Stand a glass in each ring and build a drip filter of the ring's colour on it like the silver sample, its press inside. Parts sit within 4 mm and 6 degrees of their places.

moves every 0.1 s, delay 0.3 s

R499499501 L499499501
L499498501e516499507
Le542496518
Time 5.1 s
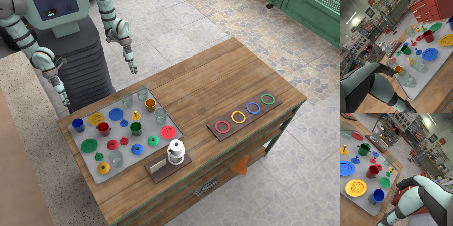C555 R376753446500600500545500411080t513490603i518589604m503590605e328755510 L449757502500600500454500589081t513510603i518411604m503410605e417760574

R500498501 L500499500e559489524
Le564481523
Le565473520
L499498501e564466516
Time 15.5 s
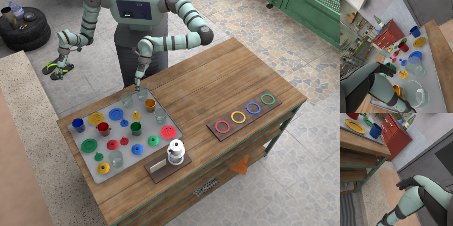C555 R352788518500600501456501410080t513490603i518589604m503590605e366790595 L463769482500600501531499595081t513510603i518411604m503410605e545720515

R500504501e492513494 Le500512494
R500499501e494503497 L500498502
hold
hold
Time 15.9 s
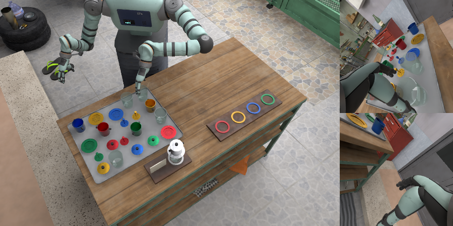C555 R352795518500600500456500410080t513490603i518589604m503590605e365800593 L463776482500600500531500595081t513510603i518411604m503410605e546730512

hold
hold
L500502499t500495501i500505501m500505500
L500505500
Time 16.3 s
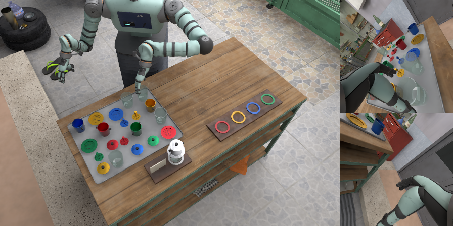C555 R352795518500600500456500410080t513490603i518589604m503590605e363801593 L463775483500600500531500595081t513510603i518411604m503410605e546730512

L501510500i500505501m500505500
L501514499t500494500i500505500m500505500
L500518500i500505500m500505500
L500520501t500495500i500504500m500505500
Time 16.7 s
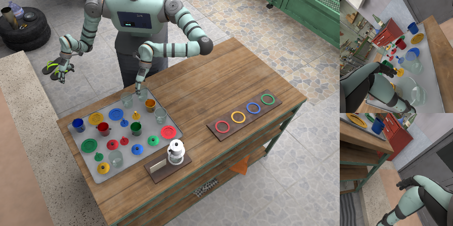C555 R352795518500600500456500410080t513490603i518589604m503590605e363801593 L463777482500600500531500595079t513507604i518415605m503414605e545731511

L501515501t500495500i500504500m500505500
L500508501t500494500i500504500m500505500
L500503501t500499500i500504500m500505500
Li500504500m500505500
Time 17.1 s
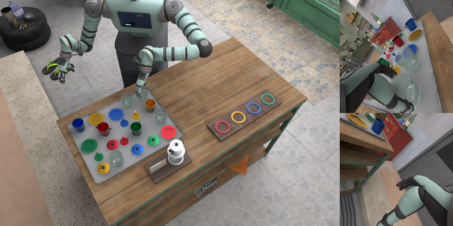C555 R352795518500600500456500410080t513490603i518589604m503590605e363801593 L463785482500600500531500595068t513501604i518421605m504420605e545736512

Li500504500m500505500
Li500499500m500505500
Lt500494500i500502500m500501500
Lt500485500i500507500m500502500
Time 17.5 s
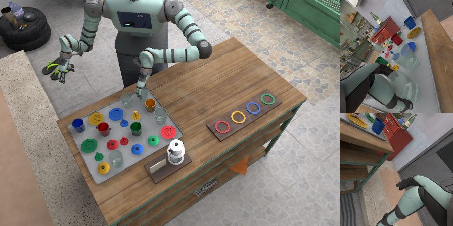C555 R352795518500600500456500410080t513490603i518589604m503590605e363801593 L463787482500600500531500595060t513499604i518426605m504427605e545738512

Lt501477499i500513499m500505499
Lt501478499i500513500m500507499
Lt501478498i499515499m500509499
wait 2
L500495501
L501490501
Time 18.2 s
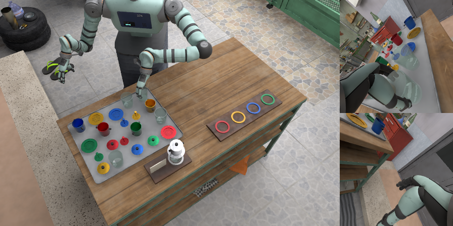C555 R352795518500600500456500410080t513490603i518589604m503590605e363801593 L463787482500600500531500595056t513495604i518427605m503427605e545738512

L501478501
L503467500500499500500
L513463498500497500500
L525465496500494500500
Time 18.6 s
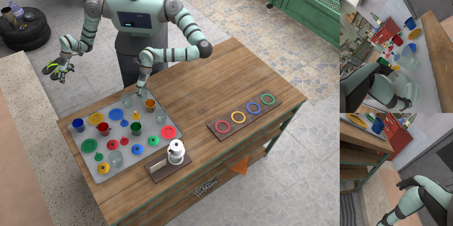C555 R352795518500600500456500410080t513490603i518589604m503590605e363801593 L463784482500600500531500595055t513495604i517427605m503427605e545737512

L541475493500491500500
L555486490500488500500
L563495489500485500500
L566499489500485500500
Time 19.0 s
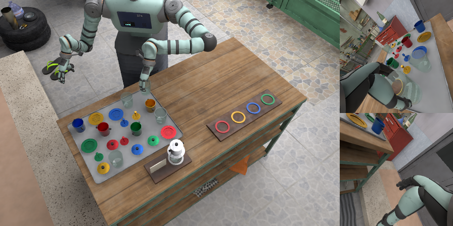C555 R352795518500600500456500410080t513490603i518589604m503590605e363801593 L471770480500600500525500597055t513495604i517427605m503427605e550727514

L566501490500485499500
L566502491500485499500
L565502492500485499500
L566502493500484499500
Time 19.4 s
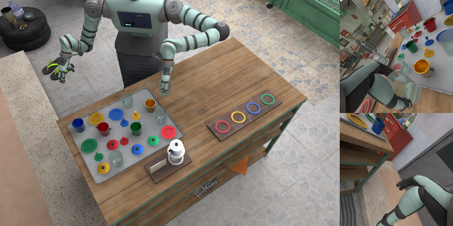C555 R352795518500600500456500410080t513490603i518589604m503590605e363801593 L499769475499600500503500600055t513495604i517427605m503427605e567722528

L566502494500484500500
L566502496500485500500
L566502497500485499500
L565501499500485499500
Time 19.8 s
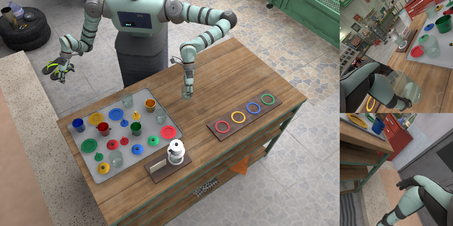C555 R352795518500600500456500410080t513490603i518589604m503590605e363801593 L528771471499600500480499598055t513495604i517427605m503427605e577716544

L565501500499485499500
L566502502499485499500
L566502504500484499500
L565502505500484499500
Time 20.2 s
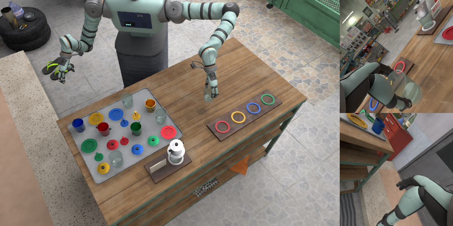C555 R352795518500600500456500410080t513490603i518589604m503590605e363801593 L558772470499600500458499591055t513495604i517427605m503427605e581711556

L565502506500485499500
L565501507500485500500
L565502508500485500500
L564502508500485499500
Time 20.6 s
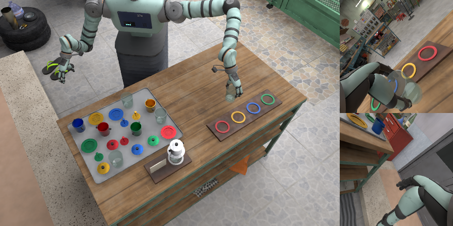C555 R352795518500600500456500410080t513490603i518589604m503590605e363801593 L587774471499600500438499579055t513495604i517427605m503427605e582708561

L564502509500485499500
L562503510499485499500
L553504509499487499500e498518481
L541506507500490499500e496518479
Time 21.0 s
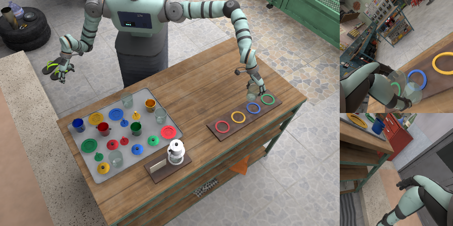C555 R352795518500600500456500410080t513490603i518589604m503590605e363801593 L617775474499600500422499562055t513495604i517427605m503427605e582711560

L524505504500494499500
L509504502500497499500
L501501501
hold
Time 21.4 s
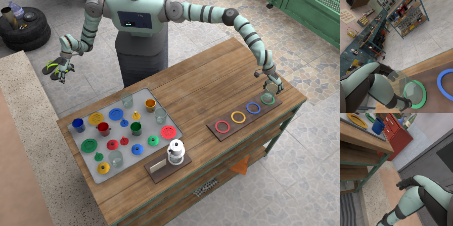C555 R352795518500600500456500410080t513490603i518589604m503590605e363801593 L638778478499600500412499548055t513495604i517427605m503427605e581718553

L498497501500500499500
hold
hold
L499498501t500479498
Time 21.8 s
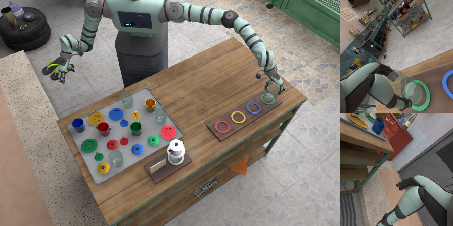C555 R352795518500600500456500410080t513490603i518589604m503590605e363801593 L640780478499600500411500546055t513495604i517427605m503427605e581720551

hold
L499498501
L498499501
L498502501
L498505501
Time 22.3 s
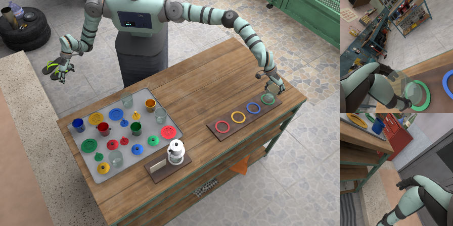C555 R352795518500600500456500410080t513490603i518589604m503590605e363801593 L640780478500600500411500546055t513495604i517427605m503427605e581720551

L498506501
L499505501501500499500
L499503501
L499501501500500500500
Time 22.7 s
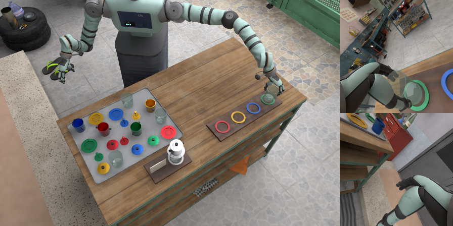C555 R352795518500600500456500410080t513490603i518589604m503590605e363801593 L640782478500600500411500546055t512495604i517427605m503427605e581721551

L499499502
hold
hold
hold
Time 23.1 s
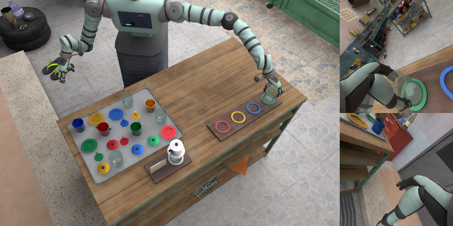C555 R352795518500600500456500410080t513490603i518589604m503590605e363801593 L640784477500600501411500546055t512495604i517427605m503427605e581722550

hold
hold
L498497501
L497497501
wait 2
Lt500484499i500512500m501507499
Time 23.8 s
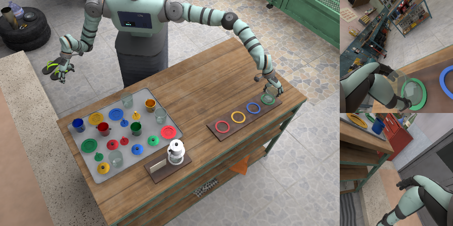C555 R352795518500600500456500410080t513490603i518589604m503590605e363801593 L639784478500600501411500546055t512495604i517427605m503427605e581722550

Lt500495500i500504500m500502500
L499497501499500500500t500501500i500499500m500499500
Lt500501500i500499500m500499500
Lt500501500i500498500m500498500
L499497502t500502500i500498500m500498500
L499494502t500505500i500494500m500494500
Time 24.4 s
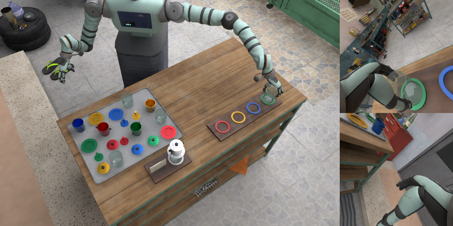C555 R352795518500600500456500410080t513490603i518589604m503590605e363801593 L639784477500600500411500546059t512497604i518425605m503426606e581722550

L499490501t500510500i500489500m500489500
L496480501500501500500t500512499m500487500
L491472501500502500500i500494499
L476474500500505500500t501503499i500497499
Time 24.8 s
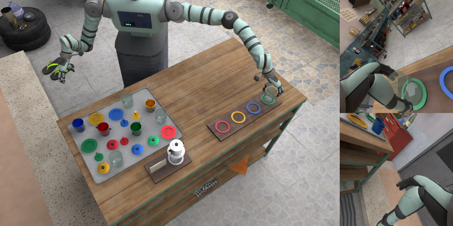C555 R352795518500600500456500410080t513490603i518589604m503590605e363801593 L639783478500600500411500546067t512501604i518420606m503422606e581721551

L460481500500508500500
L447489499500511500500
L437496498500514501500
L434499498500515501500
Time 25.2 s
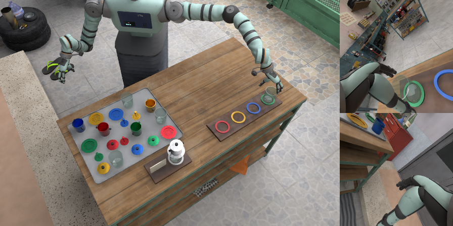C555 R352795518500600500456500410080t513490603i518589604m503590605e363801593 L632774477501600500414501551081t513510603i518412604m503411606e581715555

L433499499500515501500
L433499499501515501500
L433500499501514501500
L433500498500514501500
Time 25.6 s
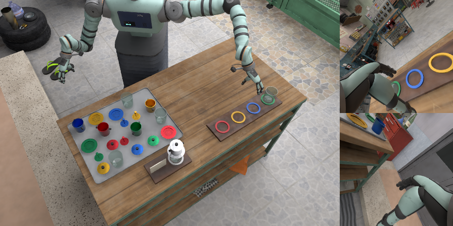C555 R352795518500600500456500410080t513490603i518589604m503590605e363801593 L605772476501600499426502568081t513510603i518411604m503411606e582707563

L433499498500515502500
L433499498501515501500
L433500498501515501500
L433500498500515501500
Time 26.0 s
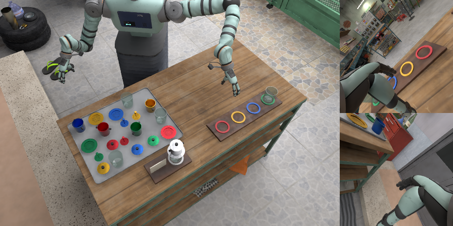C555 R352795518500600500456500410080t513490603i518589604m503590605e363801593 L576773475501600499443501582081t513510603i518411604m503411606e581706564

L433499498500515501500e495514473
L434499498500514501500e491516467
L434499498500514501500
L434499499500515501500
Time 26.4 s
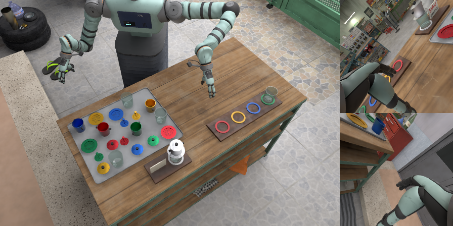C555 R352795518500600500456500410080t513490603i518589604m503590605e363801593 L547773474501600500462501593081t513510603i518411604m503411606e581711557

L434499499500515500500
L435499498500514500500
L435499498500514501500
L434499498500514501500
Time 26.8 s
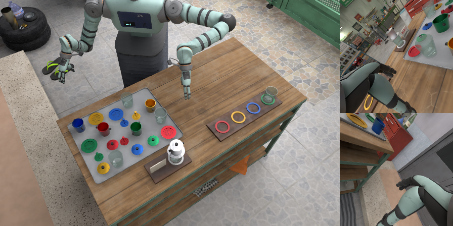C555 R352795518500600500456500410080t513490603i518589604m503590605e363801593 L518773473500600500484500599081t513510603i518411604m503411606e576718541

L434499499500515500500
L435500499500515500500e456511466
L435500499499514501500
L436499498499514501500
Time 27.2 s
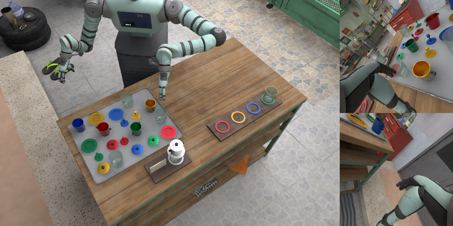C555 R352795518500600500456500410080t513490603i518589604m503590605e363801593 L489774471501600500505500600081t513510603i518411604m503411606e562727523

L438500498500514501500
L446502499500512501500
L458504500499510501500
L476505500499506501500
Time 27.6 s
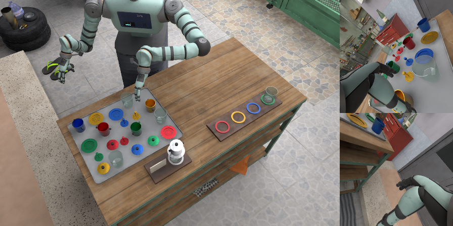C555 R352795518500600500456500410080t513490603i518589604m503590605e363801593 L460774470501600500527499596081t513510603i518411604m503410606e542731510

L491504500
hold
L501499500
L501499500
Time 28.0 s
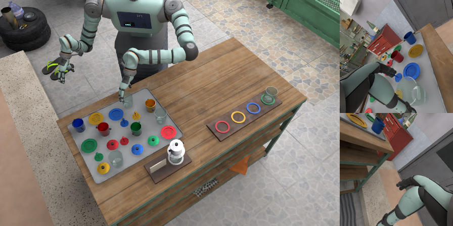C555 R352795518500600500456500410080t513490603i518589604m503590605e363801593 L444776470501600500539499592081t513510603i518411604m503410606e527734505

hold
hold
hold
L502498501
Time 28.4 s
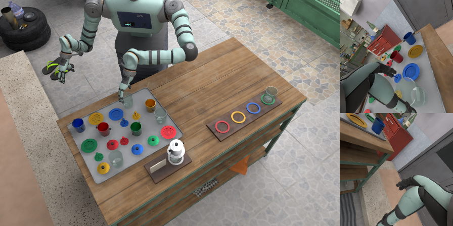C555 R352795518500600500456500410080t513490603i518589604m503590605e363801593 L443777470500600500539500592081t513510603i518411604m503410606e526735505

L503499501
hold
hold
hold
hold
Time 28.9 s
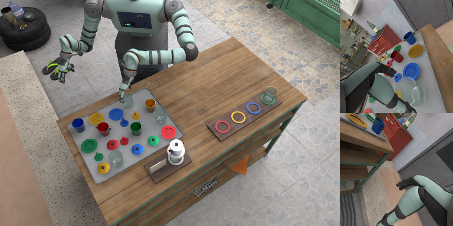C555 R352795518500600500456500410080t513490603i518589604m503590605e363801593 L444777469500600500538500592081t513510603i518411604m503410606e527735505

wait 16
L501502501t500492501i500507501m500503499
L501506501t500490501i500509501m500505499
L501514501m500504500
L500520501t499493500i500505500m500506500
L500517501t499493500i500505500m500506500
L501510501t500493500i500506500m500505500
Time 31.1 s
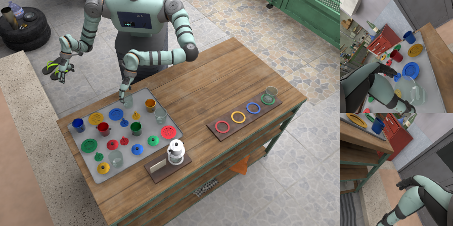C555 R352795518500600500456500410080t513490603i518589604m503590605e363801593 L444779470500600500538500592076t513504604i518418605m503414605e527736505

L501504501t500499500i500506500m500505500
Li500501500m500505500
Lm500505500
Lm500505500
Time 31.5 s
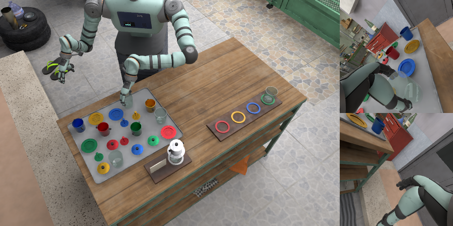C555 R352795518500600500456500410080t513490603i518589604m503590605e363801593 L444786470500600500538500592062t512496604i518424605m503420605e527741506

Lm500505500
Lt500497500i500502500m500501500
Lt500489500i500507500m500502500
Lt501481499i500512500m500504499
Lt501477498i499514499m500507499
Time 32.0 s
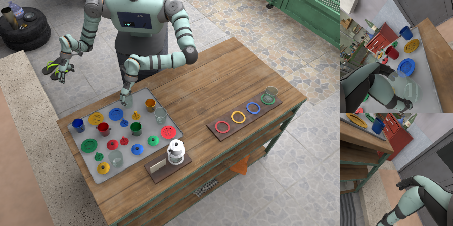C555 R352795518500600500456500410080t513490603i518589604m503590605e363801593 L444787469500600500538500592060t513498604i518425605m503427605e527741506

hold
Lt501477498i499516499m501509499
L501494501
L503489501
L509478500500499500500
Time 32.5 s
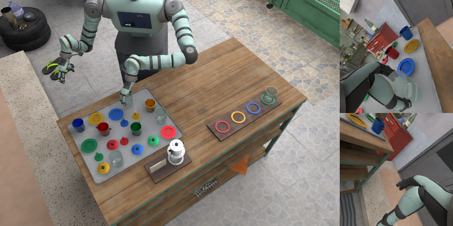C555 R352795518500600500456500410080t513490603i518589604m503590605e363801593 L444787470500600500538500592056t512495604i518426605m503427605e527741506

L519467500500497500500
L533462500500493500500
L546465499500490500500
L556474498500489500500
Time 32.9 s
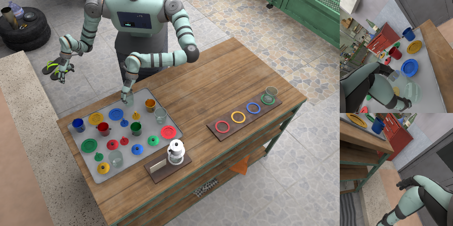C555 R352795518500600500456500410080t513490603i518589604m503590605e363801593 L447780469500600500537500593056t512495604i518426605m503427605e528738506

L563486498500488500500
L567493498500486500500
L567498498501486500500
L567499498501486499500
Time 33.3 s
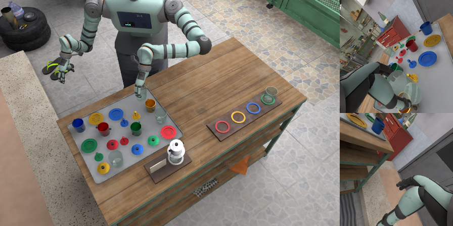C555 R352795518500600500456500410080t513490603i518589604m503590605e363801593 L468768468500600499523501597056t512495604i518426605m504427605e543729510

L568500498500486499500
L568501498500486500500
L567502498500486499500
L567503498500486499500
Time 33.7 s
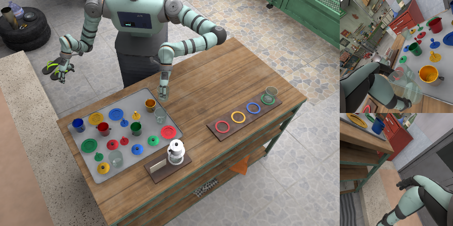C555 R352795518500600500456500410080t513490603i518589604m503590605e363801593 L497768467500600500503500600056t512495604i518426605m504427605e563725524

L566503498500486500500
L566502498500487499500
L566501498500487499500
L566502498500486499500
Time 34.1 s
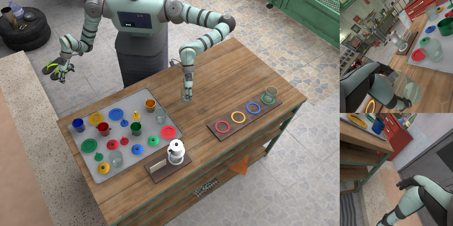C555 R352795518500600500456500410080t513490603i518589604m503590605e363801593 L527770466499600500482500598056t512495604i518426605m504427605e575719540

L566502498500486499500
L566502498500486500500t503477497m500508499
L565502498500486500500
L565502499500486499500
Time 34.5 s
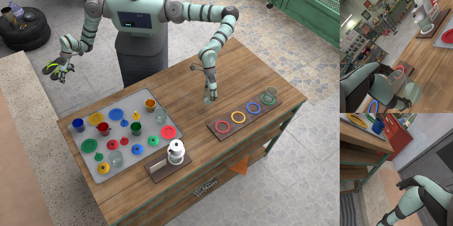C555 R352795518500600500456500410080t513490603i518589604m503590605e363801593 L556772465500600500462500592056t512495604i518426605m504427605e580714552

L566502499500486499500
L565502498499487499500
L563503498499487499500e498511487
L554504498500488499500t500477497e496512484
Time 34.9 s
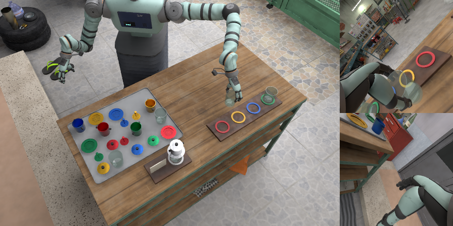C555 R352795518500600500456500410080t513490603i518589604m503590605e363801593 L586774463499600500443499582056t514495604i518426605m503427605e581713556

L542505499500491499500
L525505500500495499500
L509503500499498499500
L501501500499499499500
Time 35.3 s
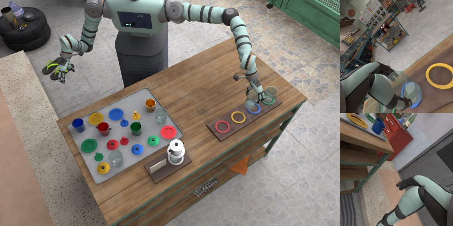C555 R352795518500600500456500410080t513490603i518589604m503590605e363801593 L612776462499600500429499571056t513495604i518426605m503427605e581717552

hold
hold
hold
hold
